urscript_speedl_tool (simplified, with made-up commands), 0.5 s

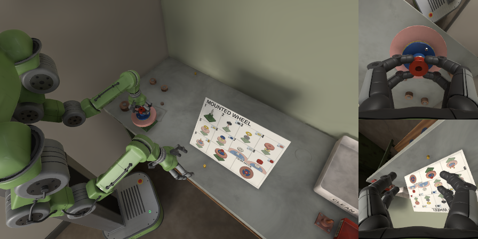R -44 802 321, 55 83 9, -23 5 97, 90, tips 19 -53 146, 18 53 146, -18 53 147, -18 -53 147. L -290 894 686, 0 100 0, -98 0 18, 17, tips 18 18 128, 18 -15 130, -18 -15 130, -18 16 130. Base. Camera 1017, -7 82 57, 100 8 0

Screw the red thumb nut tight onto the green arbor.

right: speedl(in_tool([0.000, 0.000, 0.000, 0.00, 0.00, 0.00]), a=5)
right: rq_move(73)
right: set_thumb([0.000, 0.000, 0.000])
right: set_index([0.000, 0.000, 0.000])
right: set_middle([0.000, 0.000, 0.000])
right: set_ring([0.000, 0.000, 0.000])
left: speedl(in_tool([0.000, 0.000, 0.000, 0.00, 0.00, 2.08]), a=5)
left: rq_move(249)
left: set_thumb([0.000, 0.000, 0.000])
left: set_index([0.000, 0.000, 0.000])
left: set_middle([0.000, -0.001, 0.002])
left: set_ring([0.000, 0.000, 0.000])
set_base([0.000, 0.000, 0.000])
